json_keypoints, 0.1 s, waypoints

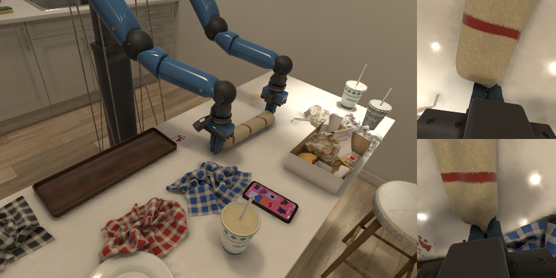R 617 -66 940, 0 0 -100, 100 -1 0, 9. L 623 274 940, 0 0 -100, -100 0 0, 7. Base. Camera 1043 -650 1560, -49 61 -63, 73 67 9
{"right": {"points": [617.3, -65.4, 1060.1, 602.5, -65.6, 940.1, 631.6, -65.9, 940.1]}, "left": {"points": [622.4, 274.0, 1059.6, 609.4, 273.7, 939.5, 636.3, 273.6, 939.6]}, "base": [0.0, 0.0, 0.000]}

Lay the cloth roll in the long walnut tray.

{"right": {"points": [616.6, -66.4, 1065.5, 603.0, -65.7, 945.5, 630.4, -65.8, 945.5]}, "left": {"points": [621.8, 273.8, 1065.5, 609.2, 272.5, 945.5, 634.4, 272.4, 945.5]}, "base": [0.0, -0.8, 0.000]}
